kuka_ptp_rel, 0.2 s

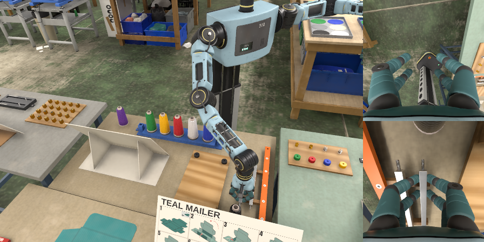R joints 42 30 -43 47 49 -74 141, 542 -347 28, 0 0 -100, -71 -70 0, 8, tips 18 -12 130, 19 11 131, -19 11 131, -19 -12 131. L joints 79 90 -70 102 -88 99 -39, 399 474 353, 0 0 -100, 62 -78 0, 48, tips 19 32 131, 19 -32 131, -19 -32 131, -19 32 131. Torso joints 831. Base. Camera 1007 -799 968, -70 32 -64, 46 89 -7

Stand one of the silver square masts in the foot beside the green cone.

R: PTP_REL {A1 -0.01, A2 0.13, A3 0.04, A4 0.23, A5 0.03, A6 -0.16, A7 0.04}
R: GRIP(0.0)
L: GRIP(48.0)
